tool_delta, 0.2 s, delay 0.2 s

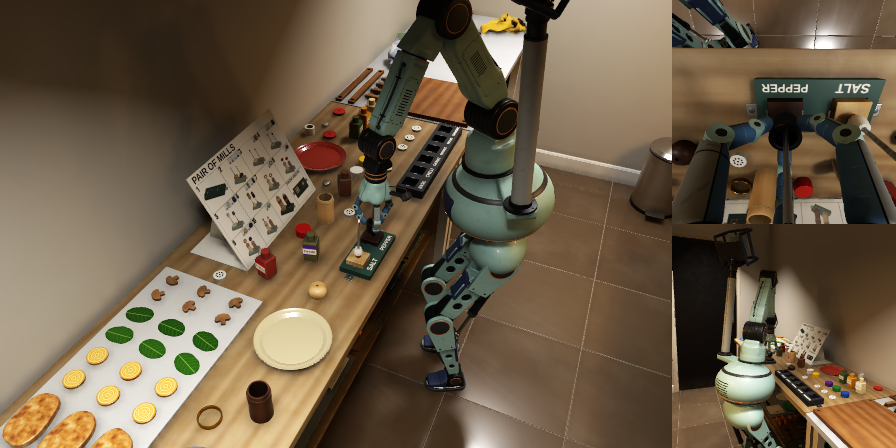R 98 1010 1263, 0 100 -1, -82 0 -57, 34, tips 0 -23 147, 22 13 147, -23 14 146. Base. Camera 1088, -1 63 78, 100 1 0

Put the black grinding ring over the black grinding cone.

R501500448505494494528t500484500i512506500m491505501 B500500500
